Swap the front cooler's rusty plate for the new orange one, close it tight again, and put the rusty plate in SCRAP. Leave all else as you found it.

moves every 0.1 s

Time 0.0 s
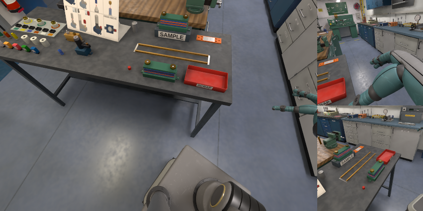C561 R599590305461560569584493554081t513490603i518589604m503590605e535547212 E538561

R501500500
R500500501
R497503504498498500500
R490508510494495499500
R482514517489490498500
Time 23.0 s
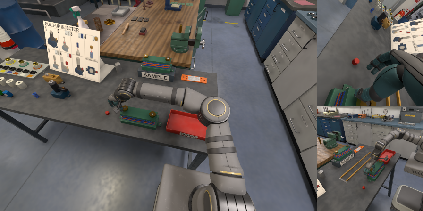C552 R447637353500600500417500555046t515512605i518571605m503570605e543591315 E513552

R530499510t500496500
R518499525t498497500
R502500531t496500500
R484500524t497503500
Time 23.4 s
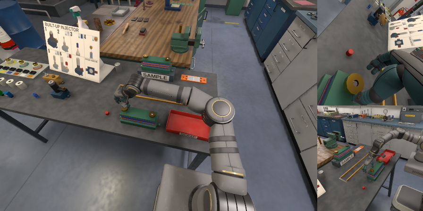C552 R452637360500600500417500556054t513504605i518571605m503570605e547592315 E513552

R472499511t499504500
R472499492t501504500e474502500
R480499477e489498499
R498499470t503500500
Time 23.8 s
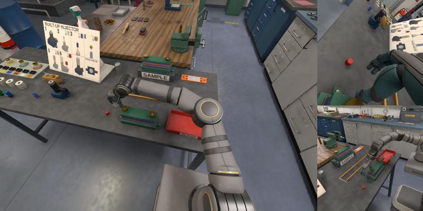C552 R443637358500600500417500555046t512512605i518571605m503570605e539593315 E513552

R515499472
R528499487t501497500
R531499504t499496500
R522499520
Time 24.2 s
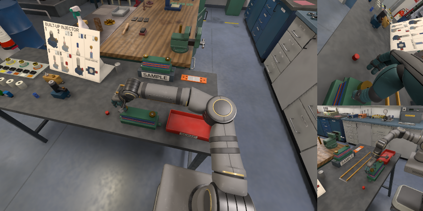C552 R451637355500600500417500556051t515506605i518571605m503570605e547590314 E513552

R511499527t497500500
R507499508t498511500i499495500m501497500e504505501
R507499483t501525497i499486499m501493499
R508499476t503537490i499477495m501488497
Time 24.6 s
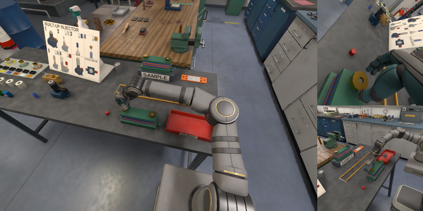C552 R454637355500600500417500555035t510516604i517561605m504566605e550591314 E513552

Rt502497500i500504500m500502500
Rt503489501
Rt504485502i501511501
Rt501493500i501505500
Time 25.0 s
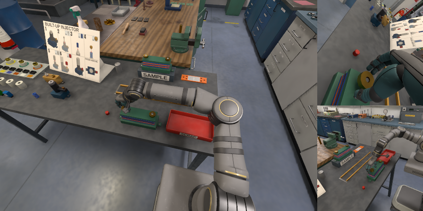C552 R455637353500600500417500555048t513509605i518570605m504569605e552590314 E513552

Rt500506500i500496500m500497500
Rt499514500i500489500m500491500
Rt499513500i500488500m500488500
Rt500502500i500499500m500499500
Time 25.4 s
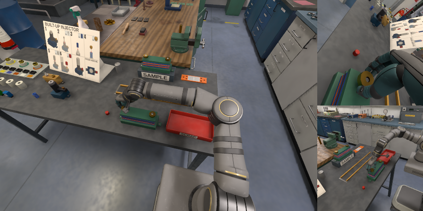C552 R455637353500600500417500555029t513519605i518560605m504560605e552590314 E513552

Rt500505499i500497500m500499500
Rt501510497i500495498m500499499
R501499500500499500500t501513497i500492498m500496499
R501497500500492500500
R500495500500486500500t501513497i499492498m500496499
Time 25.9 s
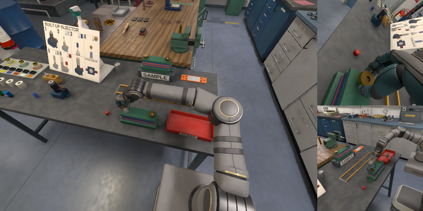C552 R455637353500600500416500555027t513520604i518559605m504560605e552591314 E513552

R500495500500487500500
hold
Ri500492499
hold
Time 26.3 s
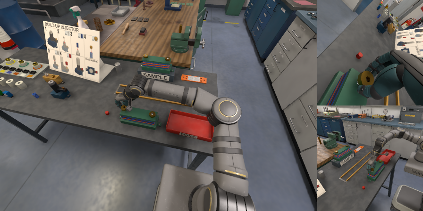C552 R455636353500600500410500543026t512520604i518559605m504559605e552592314 E513552

R501499500
R501498500
R501492500
R500485501
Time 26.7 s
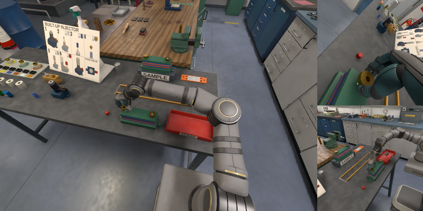C552 R455636353500600500410500543026t512521604i518559605m504559605e552592314 E513552

R496478505500503500500
R491477511500507500500e484493499
R482493521500513500500t502511498i499493499m500498500e473498501
R475512530500518500500t502509498i499494499e462505502
